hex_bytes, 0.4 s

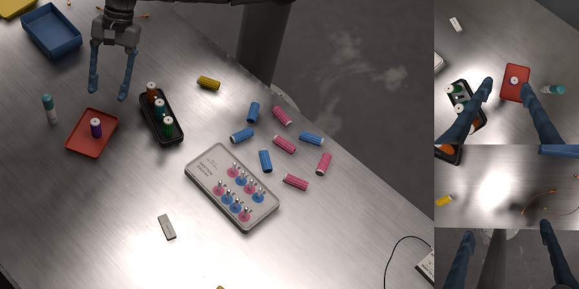R -54 1070 1178, 0 100 0, -83 0 56, 124. L -153 1115 844, -13 87 -48, -96 0 27, 54. Camera 1275, 7 84 53, 100 -9 0

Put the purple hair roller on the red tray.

done
